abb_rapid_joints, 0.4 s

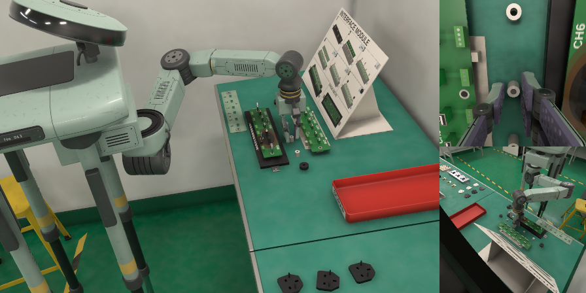R joints -70 101 83 107 77 94 60, 685 123 27, 0 0 -100, -99 14 0, 19. Torso joints 569. Base. Camera 253 -1074 939, 13 79 -59, 96 -24 -11
MoveAbsJ [-69.6,101.4,82.7,106.6,77.0,93.6,59.8], vmax, fine, tool0;
g_MoveTo 19.3;
Set_torso [568.5];
Set_base [0.0,0.0,0.0];

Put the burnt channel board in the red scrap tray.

MoveAbsJ [-69.6,101.8,82.2,106.4,76.5,94.0,59.9], vmax, fine, tool0;
g_MoveTo 22.3;
Set_base [0.1,0.0,0.0];
